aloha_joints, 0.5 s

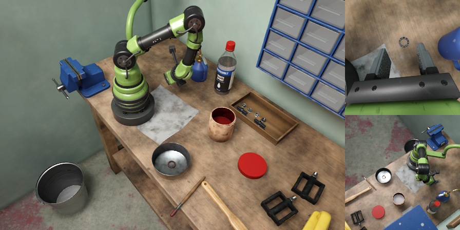R joints -8 56 137 74 53 -46, 152 150 76, -29 67 -68, 83 53 17, 52. Camera 233 -723 795, -6 67 -74, 100 10 0
[-0.148, 0.984, 2.392, 1.299, 0.919, -0.803, 0.56]

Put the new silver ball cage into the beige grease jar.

[-0.291, 1.146, 2.373, 1.525, 1.103, -0.781, 0.56]
